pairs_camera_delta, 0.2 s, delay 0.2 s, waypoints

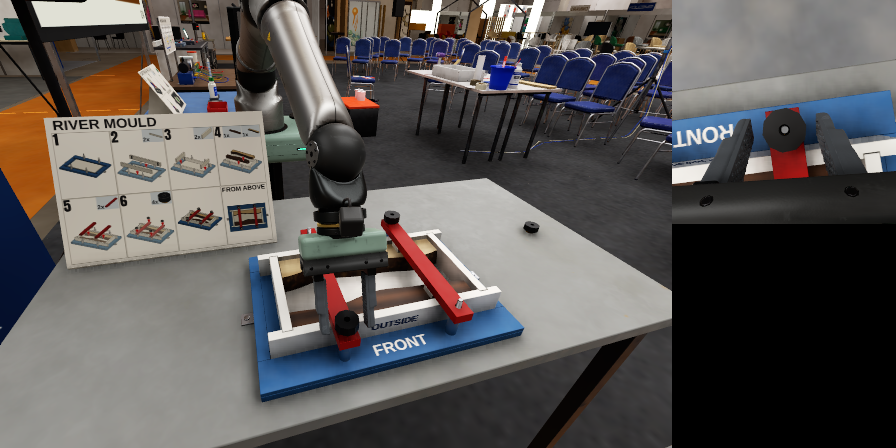R 15 131 434, 7 99 11, -98 9 -20, 52. Base. Camera 437, 3 -85 -53

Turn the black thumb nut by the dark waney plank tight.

position x=+0 y=+0 z=-2 rotation rx=+1.1 ry=-21.7 rz=-14.3 | base forward=+0 left=+0 turn_left=+0.0
